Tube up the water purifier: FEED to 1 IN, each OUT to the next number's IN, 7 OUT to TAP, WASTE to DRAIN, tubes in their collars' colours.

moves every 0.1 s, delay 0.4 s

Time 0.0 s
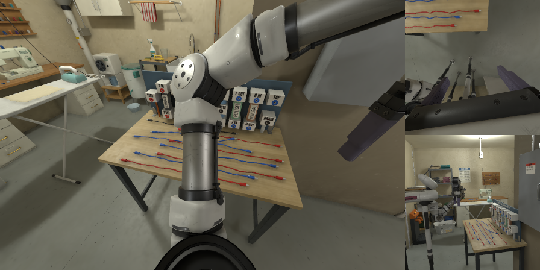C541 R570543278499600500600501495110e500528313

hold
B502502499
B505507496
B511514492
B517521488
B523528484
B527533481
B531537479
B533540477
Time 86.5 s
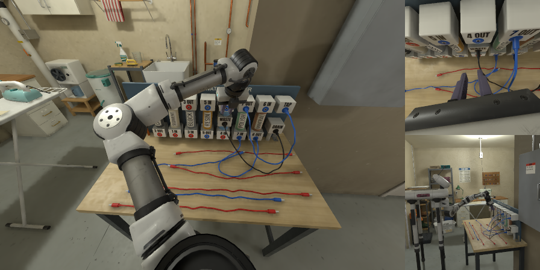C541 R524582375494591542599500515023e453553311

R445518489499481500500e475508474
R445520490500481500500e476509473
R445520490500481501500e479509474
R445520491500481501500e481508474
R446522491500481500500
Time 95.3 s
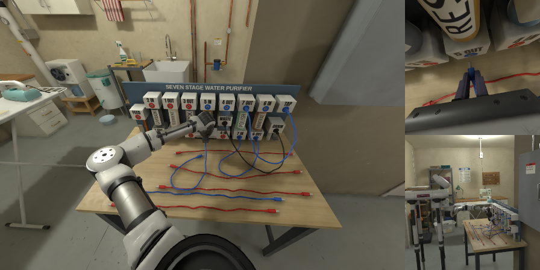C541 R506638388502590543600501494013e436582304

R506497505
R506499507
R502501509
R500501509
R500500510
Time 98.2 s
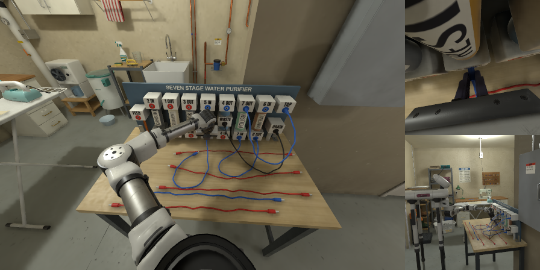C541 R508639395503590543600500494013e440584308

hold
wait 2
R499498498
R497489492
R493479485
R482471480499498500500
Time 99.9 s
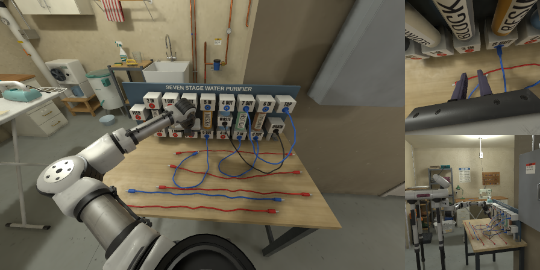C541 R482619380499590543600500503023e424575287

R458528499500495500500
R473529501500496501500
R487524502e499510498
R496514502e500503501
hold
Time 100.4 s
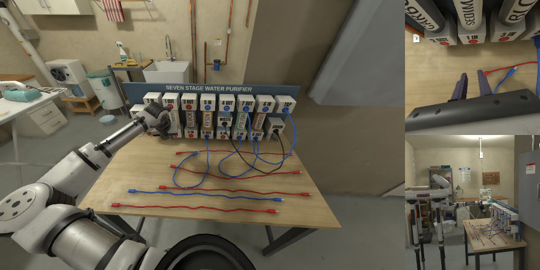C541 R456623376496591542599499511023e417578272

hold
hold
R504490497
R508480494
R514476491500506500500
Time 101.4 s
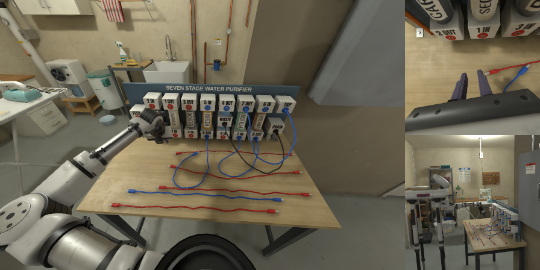C541 R452626374496591542600500509023e415581269

R528501498500519500500e502505507
R528505499500519500500e503506509
R527508501500519500500
R525511501500519500500
R524514501500519500500
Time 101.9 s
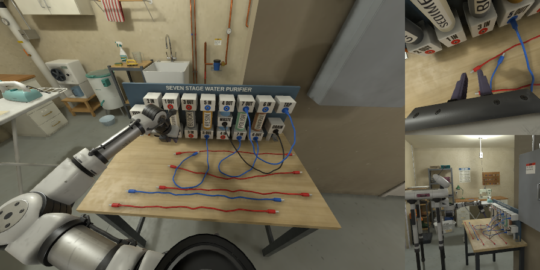C541 R466621372510591541597500477023e416580269

R523516501500519500500
R521518502500519500500
R520519502500519499500e506513512
R518520502500519499500
R516521501500518500500
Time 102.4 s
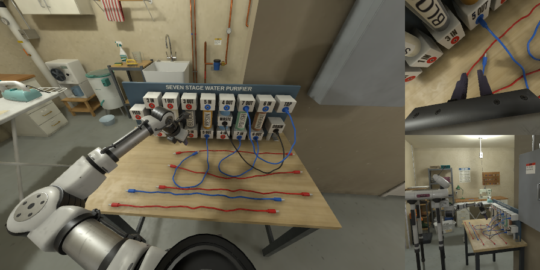C541 R478625372522591536586500449023e417584275

R511519501500513500500
R507515501500508500500
R503508501500504500500
R501503500
hold
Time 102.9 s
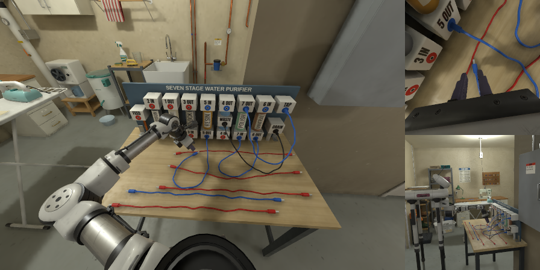C541 R488636373533591526562499421023e421592281

hold
hold
R494504494501497500500
R489508489501493500500
R489516488500491500500e492505481
R493522492500492501500e496507488
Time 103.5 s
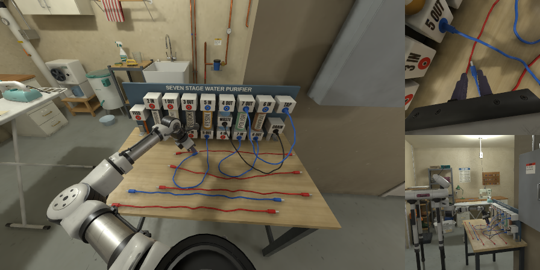C541 R489639373535591524558499418023e422595282

R496521496e498506493
R499515499
R503507503
R507503505500501500500
R510500508500502500500
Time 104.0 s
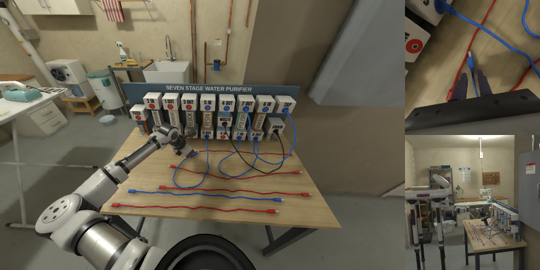C541 R485646369531591528567500425023e419597276

R511500510500503500500
R511501509500503500500
R508502507500502500500
R506502504
R503502502500501500500
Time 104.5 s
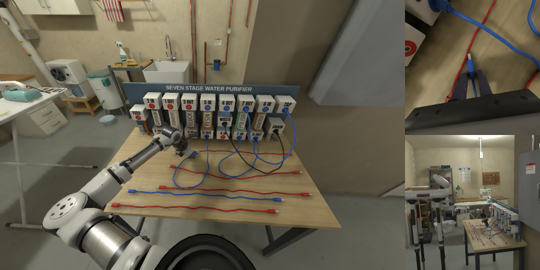C541 R488649371532591528565500424023e420598278

hold
hold
hold
R501502501500500500477
hold
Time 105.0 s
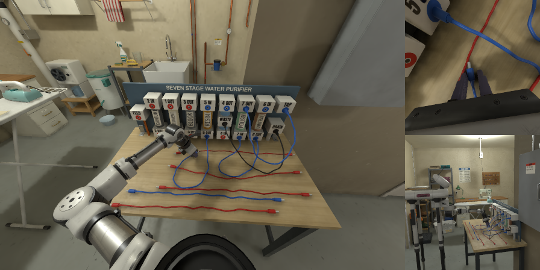C541 R491649373532591527563500422023e422599282

hold
hold
hold
hold
hold
R500502501
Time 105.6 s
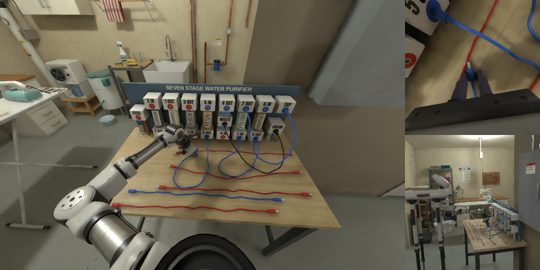C541 R491649373532591526563500422018e422599283

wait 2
R502490499
R505477498
R514462496e500480506
R524456494e503474512
R533454494e506474516
R537456494e510475520
R539458495e512475522
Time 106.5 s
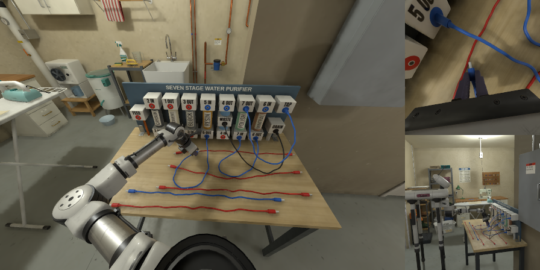C541 R492645373532591527563500422013e422597283

R541460495500499499500e515473522
R542461496500495499500
R543463495500491500500
R543463496500487500500
R543464496500484500500e527465524
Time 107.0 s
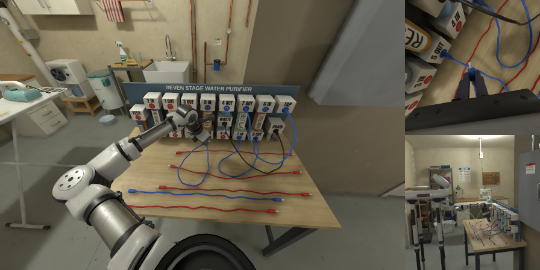C541 R508623370532591527563501422013e426584291

R543466496500482499500e531462523
R545467495500482499500e535462522
R546470495500483500500e540465521
R548472496500483500500e546469522
R550478499500483500500e551484527
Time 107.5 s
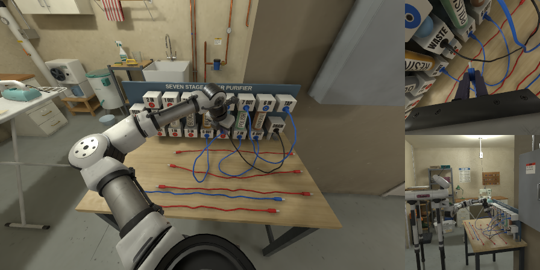C541 R529603368527591532576500435013e438567303

R552484502500482499500e556493528
R553491507500482499500e561503529
R552496513501482500500e563502524
R544503525500483500500e559501517
R533508535500485500500e551501511
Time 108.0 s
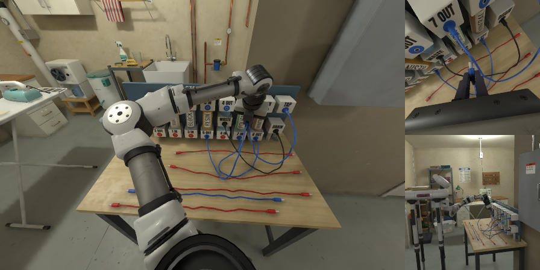C541 R553589366516591539592501461013e459552315

R519509536501491500500e534505507
R508507529501497500500e518505504
R501504517
hold
hold
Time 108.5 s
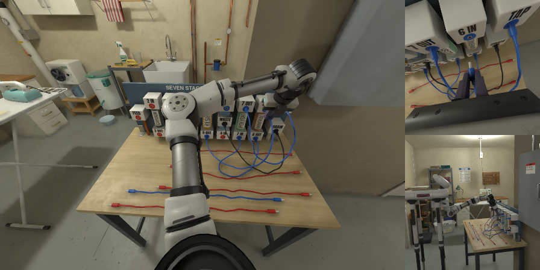C541 R577588375504591541600500490013e490552326

hold
hold
hold
hold
hold
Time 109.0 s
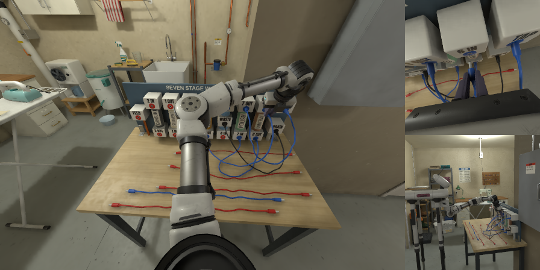C541 R579590383502591542600501493013e494554327

R503498505500499499500
R505497509
R504499511
R502502510
R500501509
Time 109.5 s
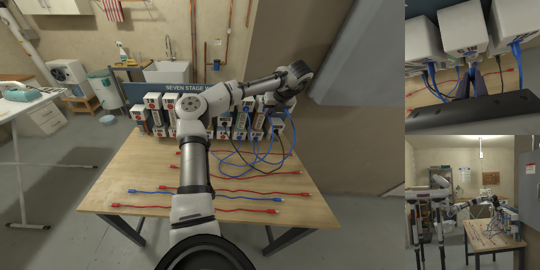C541 R579590383503591542600500493013e494554327

R500500510
R500500511501500500500
R499500513502500500500
R498501514504500500500
R497501514504500499500
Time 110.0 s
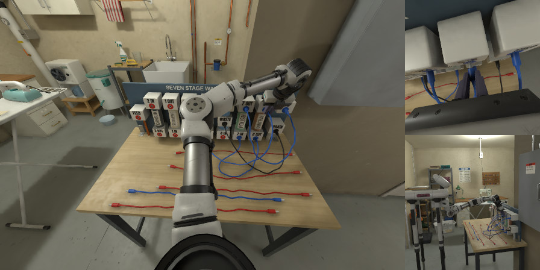C541 R580590388503591542600500494013e498555327

R497501516505500499500
R496501518
R495502520505499499500
hold
R498501514503499499500
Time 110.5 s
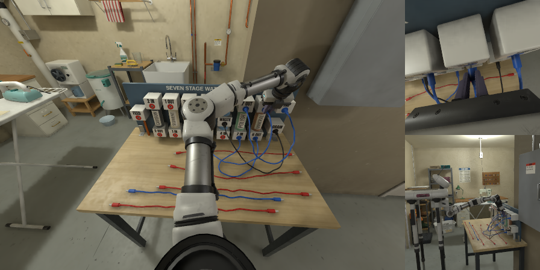C541 R580590390503591542600500493013e499556328

R500500508501499499500
R501499505e501496499
R500499504501499500500
hold
hold
R499500508
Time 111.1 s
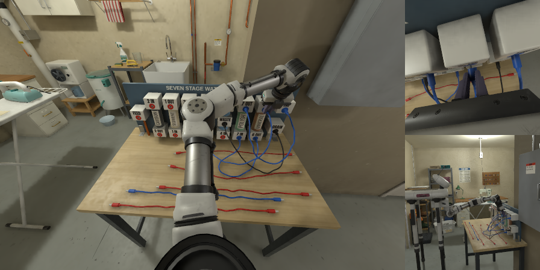C541 R580590389503591542600500493013e499556328

R498501510502499499500
R497501512503499499500
R497501513
R497501514504499499500
R496502515
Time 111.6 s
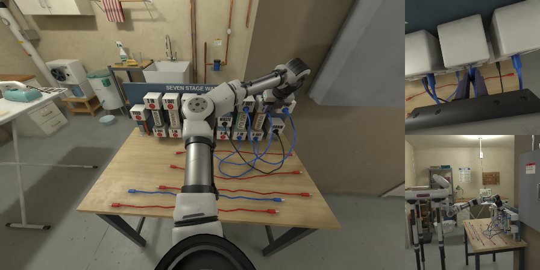C541 R581590389503591542600500493013e499555328

R496502517505499500500
R495502518
R495502519505499499500
R495502520505499499500
R494502522
hold
